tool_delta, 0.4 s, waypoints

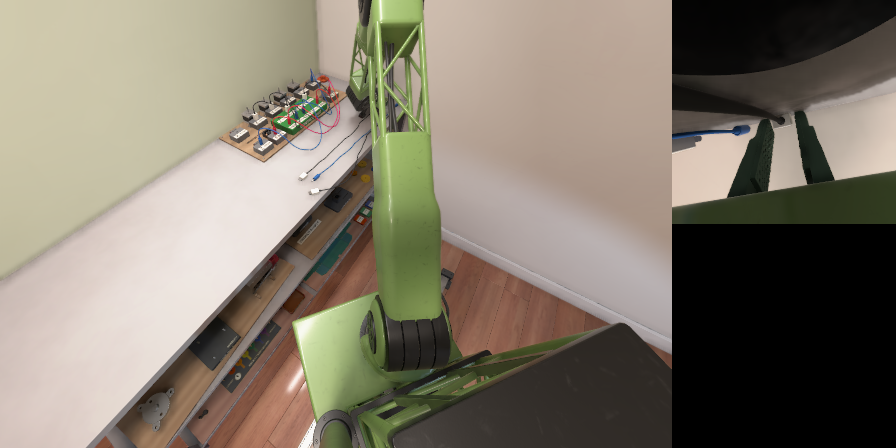R 221 624 1124, 53 50 69, -80 1 60, 26. Base. Head -20 55. Camera 632, 0 82 57, 100 0 0

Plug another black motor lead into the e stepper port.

R501500501500500500474 B500500500 E500500
